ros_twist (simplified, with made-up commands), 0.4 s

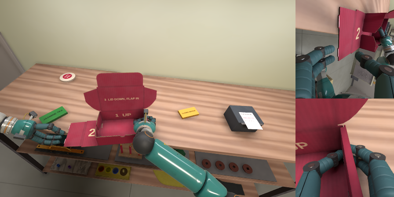R 577 -113 24, 80 19 -57, 25 -97 3, 3, tips 0 -9 144, 12 10 146, -12 11 146. L 381 206 34, 30 -76 -57, 22 -52 82, 40, tips 0 29 146, 12 -28 147, -12 -28 147. Base. Camera 169 -205 578, 70 15 -70, 26 -96 6

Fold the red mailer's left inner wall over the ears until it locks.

right_twist: {linear: {x: 0.000, y: 0.000, z: 0.000}, angular: {x: 0.00, y: 0.00, z: 0.00}}
right_gripper: {position: 0.000}
right_thumb: {thumb_x: 0.000, thumb_y: 0.000, thumb_z: 0.000}
right_index: {index_x: 0.000, index_y: 0.000, index_z: 0.000}
right_middle: {middle_x: 0.000, middle_y: 0.000, middle_z: 0.000}
left_twist: {linear: {x: 0.026, y: -0.080, z: -0.025}, angular: {x: 0.01, y: -0.01, z: 0.00}}
left_gripper: {position: 0.040}
left_thumb: {thumb_x: 0.000, thumb_y: 0.000, thumb_z: 0.000}
left_index: {index_x: 0.000, index_y: 0.000, index_z: 0.000}
left_middle: {middle_x: 0.000, middle_y: 0.000, middle_z: 0.000}
cmd_vel: {linear: {x: 0.000, y: 0.000}, angular: {z: 0.000}}
